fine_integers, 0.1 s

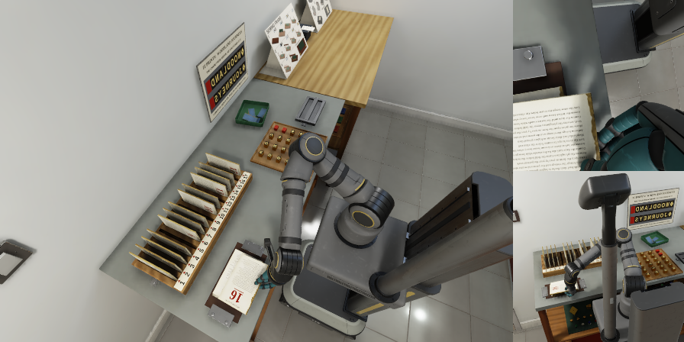R 298 310 51, 65 45 -61, -55 -28 -79, 2, tips 13 34 103, 18 49 104, 3 48 105. Base. Camera 204 453 887, 28 -52 -81, -90 -43 -4
29769,31039,5061,-19709,11325,-4718,159,1280,3437,10340,1763,4917,10437,293,4793,10497,0,0,0

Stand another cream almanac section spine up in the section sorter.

30771,30184,9648,-17528,15126,-3881,0,1361,4331,10008,1736,4359,10256,326,4307,10313,0,-6,0
